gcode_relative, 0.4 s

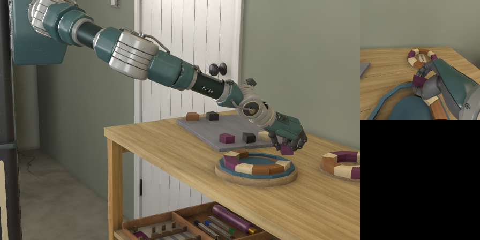R 664 -405 78, 27 43 -86, 93 -33 13, 27, tips 15 26 124, 24 67 125, 6 68 125, -10 42 56, -22 42 51. Base. Camera -103 -1838 565, 29 92 -25, 95 -30 2

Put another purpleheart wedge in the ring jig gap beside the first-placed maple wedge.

G91 G1 X-1.0 Y-5.4 Z-2.2 A0.3 B0.0 C1.0 S11.9
